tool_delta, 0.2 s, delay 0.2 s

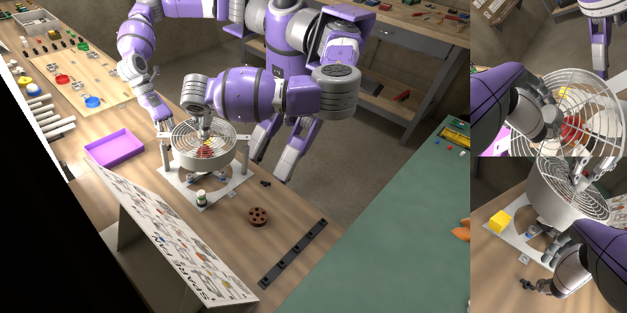R -207 640 771, 0 100 0, 71 0 -70, 26, tips 15 26 124, 24 68 126, 6 68 125, -10 40 66. L -65 553 668, -2 100 0, 7 0 -100, 28, tips 15 -25 124, 24 -68 125, 6 -70 125, -10 -43 56. Base. Camera 727, 3 70 72, 100 -4 0

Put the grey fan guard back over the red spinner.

R500499527500500492500t500500500i500500500m500500500r500500500 L500500505500500500485t501482495i499508498m500509497r500500500 B500500500
